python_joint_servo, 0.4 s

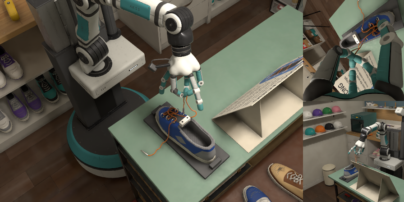R joints -11 7 80 -18 74 -79, 630 35 233, 36 -23 -90, 0 97 -24, 0, tips 0 -6 135, 89 -29 145, 4 4 136, -7 4 134, -89 -29 145. Torso joints 455. Base. Camera 1087 -420 1114, -48 33 -81, 66 75 -8
arm.servo_j([-0.189, 0.128, 1.404, -0.308, 1.288, -1.385])
arm.gripper.move(0.000)
arm.move_thumb(0.000, -0.006, 0.135)
arm.move_index(0.089, -0.029, 0.145)
arm.move_middle(0.004, 0.004, 0.136)
arm.move_ring(-0.007, 0.004, 0.134)
arm.move_little(-0.089, -0.029, 0.145)
torso.move(0.455)
base.move(0.000, 0.000, 0.000)

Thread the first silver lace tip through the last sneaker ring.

arm.servo_j([-0.190, 0.123, 1.432, -0.310, 1.265, -1.376])
arm.move_thumb(0.000, 0.005, 0.125)
arm.move_middle(-0.004, -0.005, 0.128)
arm.move_ring(0.001, -0.001, 0.127)
